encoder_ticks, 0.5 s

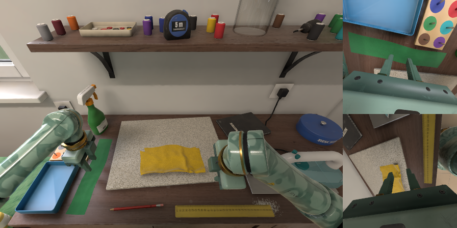R joints 40 29 -48 136 140 164 80, 386 -138 928, 33 1 -94, -94 -2 -33, 35. L joints 36 41 -31 104 99 -134 -9, 456 299 850, 1 1 -100, 100 -3 1, 36. Torso joints 323. Base. Head 0 42. Camera 155 0 1365, 74 0 -67, 0 -100 0
2507,2376,1504,3593,3635,3915,2953,35,2459,2515,1696,3231,3174,527,1951,36,323,0,0,2048,2049,2527

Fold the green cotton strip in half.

2503,2375,1506,3592,3634,3912,2952,35,2442,2499,1710,3218,3154,527,1940,36,324,0,0,2048,2047,2527
